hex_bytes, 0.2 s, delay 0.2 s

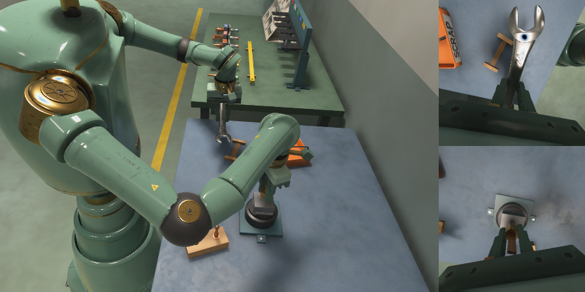R 154 624 538, 1 100 0, 35 0 -93, 23. L 41 619 865, -1 100 0, -100 -1 0, 23. Base. Camera 740, 3 65 76, 100 -5 0

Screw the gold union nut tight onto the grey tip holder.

80080280480480180EAC0800800800800800800FEE800800800
